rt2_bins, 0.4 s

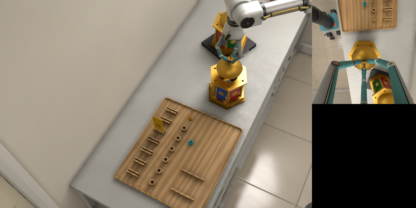R 479 -452 1093, -1 1 -100, 76 -64 -1, 16, tips 0 -14 199, 13 8 199, -13 7 199. Base. Camera 268 535 2274, 28 -48 -83, -91 -40 -8

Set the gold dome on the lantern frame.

0 128 127 121 128 128 128 252 128 128 128 128 128 128 128 128 128 128 128 128
